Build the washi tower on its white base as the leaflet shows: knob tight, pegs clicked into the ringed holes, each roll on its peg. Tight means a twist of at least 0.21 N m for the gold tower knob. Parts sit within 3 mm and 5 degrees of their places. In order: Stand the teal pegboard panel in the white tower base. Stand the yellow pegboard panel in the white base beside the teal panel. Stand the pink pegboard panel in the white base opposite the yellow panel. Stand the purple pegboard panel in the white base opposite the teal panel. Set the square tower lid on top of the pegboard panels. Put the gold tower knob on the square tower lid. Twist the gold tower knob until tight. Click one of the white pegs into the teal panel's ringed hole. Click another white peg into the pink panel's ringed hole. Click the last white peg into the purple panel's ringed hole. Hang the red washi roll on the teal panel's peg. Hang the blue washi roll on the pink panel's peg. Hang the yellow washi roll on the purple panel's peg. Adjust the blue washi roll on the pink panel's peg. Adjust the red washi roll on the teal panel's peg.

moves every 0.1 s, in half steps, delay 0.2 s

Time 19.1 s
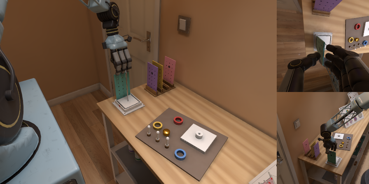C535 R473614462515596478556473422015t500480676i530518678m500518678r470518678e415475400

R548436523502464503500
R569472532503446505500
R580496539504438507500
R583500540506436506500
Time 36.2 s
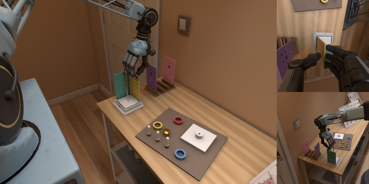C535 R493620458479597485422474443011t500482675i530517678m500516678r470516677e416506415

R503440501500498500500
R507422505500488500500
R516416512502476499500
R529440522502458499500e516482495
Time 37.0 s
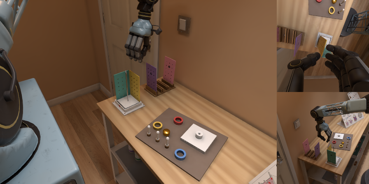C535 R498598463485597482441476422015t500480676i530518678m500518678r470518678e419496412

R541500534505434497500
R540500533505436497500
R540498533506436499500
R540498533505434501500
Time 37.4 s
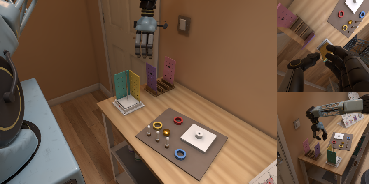C535 R507598471495598479485479403015t500480676i530518678m500518678r470518678e425499413

R540500533505434501500e527502503
R541500534505434501500
R540500533507436500500
R540498533507436500500
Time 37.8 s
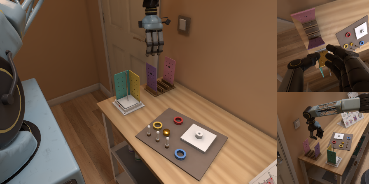C535 R516598478504598482533482407015t500480676i530518678m500518678r470518678e431499414

R541500532505434501500
R541500534505434501500e539500500
R542500533504434502500
R541500532504434502500
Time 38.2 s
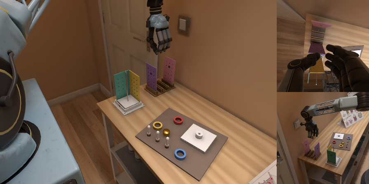C535 R524598485509599489573485433015t500480676i530518678m500518678r470518678e439498414

R541498532502436503500
R541498532502436503500
R542500533503434505500
R541506532503434505500e560520495
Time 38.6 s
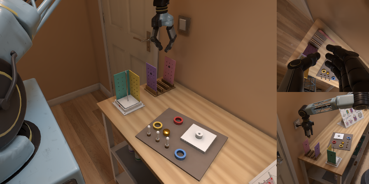C535 R533598493511599495596488475015t500480676i530518678m500518678r470518678e450499413

R538514526502436503500
R525526520502442503500
R515534510502450503500
R506538503502458503500
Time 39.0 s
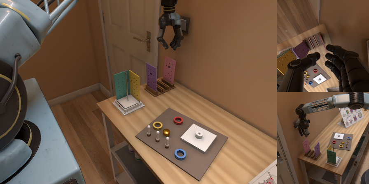C535 R541599500508600500597492523015t500480676i530518678m500518678r470518678e463503413

R500534500501468502500
R499526498501478502500
R502518499500486500500
R502510499
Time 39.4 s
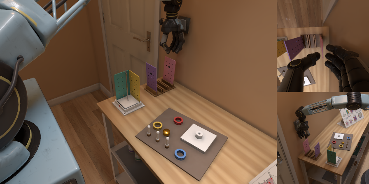C535 R543607501505600503585494552015t500480676i530518678m500518678r470518678e469507412

R500504500500498500500
hold
R499498498
hold
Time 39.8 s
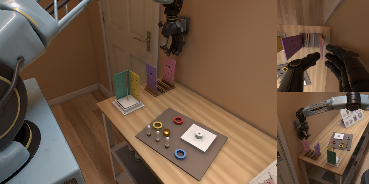C535 R543610501505600503582494558015t500480676i530518678m500518678r470518678e470508413

hold
R499518503
R499534503
R499538503
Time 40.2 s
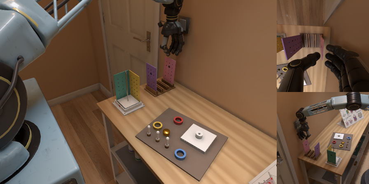C535 R543609501505600503582494558015t500480676i530518678m500518678r470518678e470507412

R501528502502498499500
R500524500
R499524498
R500522500e496516505
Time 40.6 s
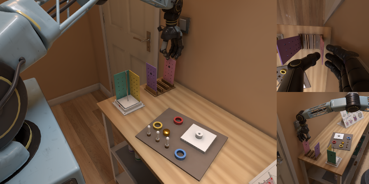C535 R543616502505600503581494558015t500480676i530518678m500518678r470518678e471511413

R500514500
R500506500
hold
Rt500501500i500498500m500498500r500498500
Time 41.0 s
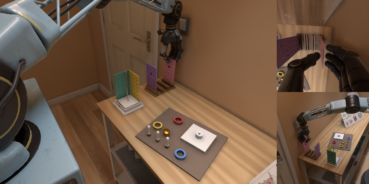C535 R543621502505600504581494558015t500480676i530518678m500518678r470518678e470514414

Rt500505500i500495500m500495500r500495500
hold
Ri500495500m500495500r500495500
Rt500505500i500495500m500494500r500495500
Rt500505500i500495500r500495500
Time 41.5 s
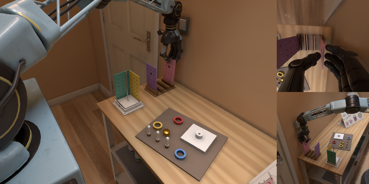C535 R543621502505600504581494558009t500483676i530515678m500515678r470515678e470514414

Ri500495500m500494500r500495500
Rt500503499i500498499m500497499r500498499
Rt500512494i500494497m500493497r500494497
Rt500521489i500490495m500489494r500490495
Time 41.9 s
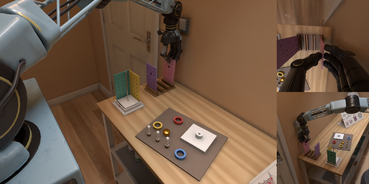C535 R543621502505600504581494558001t500486676i530510679m500510679r470510679e470514414

Rt500523487i500489495m500488494r500489495
Rt500523488i500488495m500487494r500488495
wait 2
R500488500
R502472499
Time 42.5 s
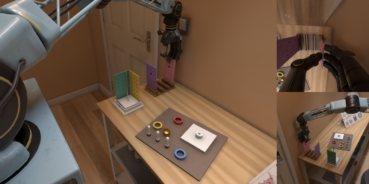C535 R543621502505600504581494558000t500488675i530509678m500509678r470509678e470514414

R502454499
R502438499
R495412496
R488388491
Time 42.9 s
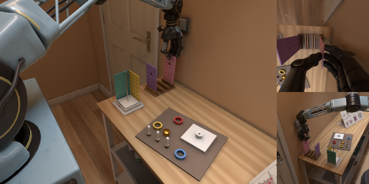C535 R543614502505600504581493558000t500488675i530509678m500509678r470509678e470511413

R477376484e468422481
R472378479e463422480
R479378484e476434479
R490374490e491444477
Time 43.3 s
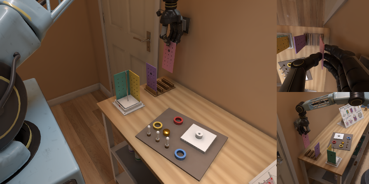C535 R540591500505600504581493558000t500488675i530509678m500509678r470509678e466497410

R482382481e481440474
R463398468e459426468
R437438451e432418463
R423474438500500500500e418416458
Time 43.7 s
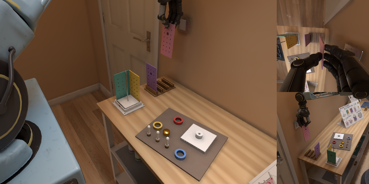C535 R536566496505600504581493558000t500488675i530509678m500509678r470509678e461483405

R415494429e409418451
R407496422500500500500e410420444
R402498418500500500500
R401500416499500498500
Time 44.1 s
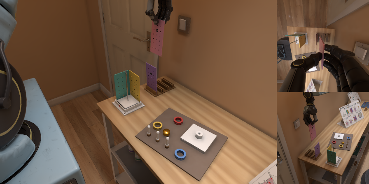C535 R519560483506600506581492558000t500488675i530509678m500509678r470509678e444464395

R402500418499500498500
R400500419500500500500e431438424
R400500419500500500500e434444422
R400500419e443446417
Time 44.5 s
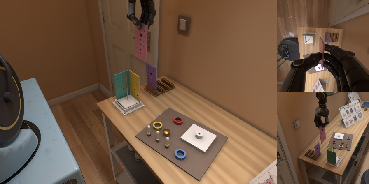C535 R499560466507600507581490558000t500488675i530509678m500509678r470509678e428448380

R402504418499500498500e453450414
R403510420e458456416
R421540435500500500500e467478447
R445580458
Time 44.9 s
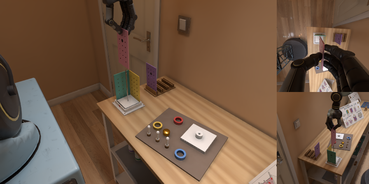C535 R478561448507599509581489558000t500488675i530509678m500509678r470509678e416436362

R475614480
R490624494
R499624498
R503620501e510552577
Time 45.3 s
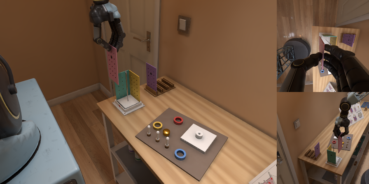C535 R468579440508599508581489558000t500488675i530509678m500509678r470509678e411435359

R507604505e514548568
R508580507
R510556506
R510540506
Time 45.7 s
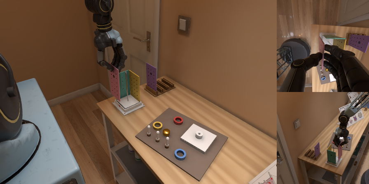C535 R468603440507599508581489558000t500488675i530509678m500509678r470509678e413446375

R508530507
R507520505
R503510501
hold
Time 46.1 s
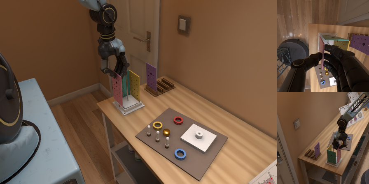C535 R470611442507599508581489558000t500488675i530509678m500509678r470509678e417451382

hold
hold
hold
R503500501502500499500
R504502502502500496500
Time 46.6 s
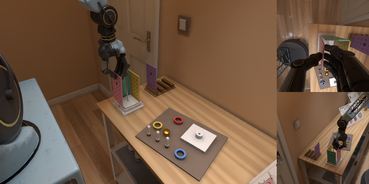C535 R470612442507599508581489558000t500488675i530509678m500509678r470509678e418452382

R504504502502502496500
R502506503502500496500
R502506503502500496500
R503506501
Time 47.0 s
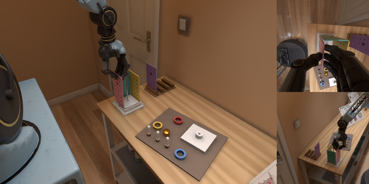C535 R471613442509599510581487557000t500488675i530509678m500509678r470509678e417452383

R500506500
R500506500
R500504500
R500504500
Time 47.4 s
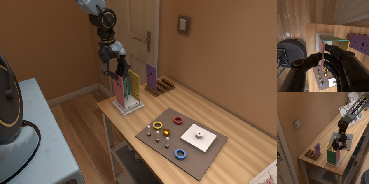C535 R471614443511599511581485557000t500488675i530509678m500509678r470509678e417453384

R500504500t500522489m500486494
R500504500
R500504500
R502504499
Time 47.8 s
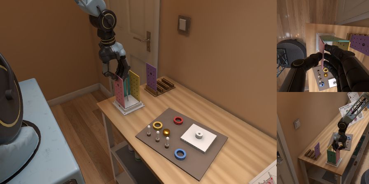C535 R471615443511599511581485557000t500488675i530509678m500509678r470509678e418454384

R502506499
hold
R500500500
hold
